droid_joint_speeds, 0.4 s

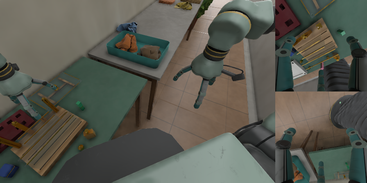R joints -22 112 28 138 -101 93 118, 300 -340 273, 0 0 -100, 0 100 0, 142, tips 0 -82 147, 71 41 147, -71 41 147. L joints 93 50 -89 101 -124 113 -35, 496 274 221, 0 0 -100, 65 -76 0, 142, tips 0 82 147, 71 -41 147, -71 -41 147. Torso joints 405. Base. Camera 93 -26 633, 58 -21 -79, -34 -94 0

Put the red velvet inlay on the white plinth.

[0.00, 0.00, 0.00, 0.00, 0.00, 0.00, 0.00, 0.00, 0.000, 0.000, 0.000, 0.000, 0.000, 0.000, 0.000, 0.000, 0.000, -0.08, 0.30, -0.05, -0.59, 0.01, -0.14, -0.19, 0.00, 0.000, 0.000, 0.000, 0.000, 0.000, 0.000, 0.000, 0.000, 0.000, 0.000, 0.000, 0.000, 0.000]
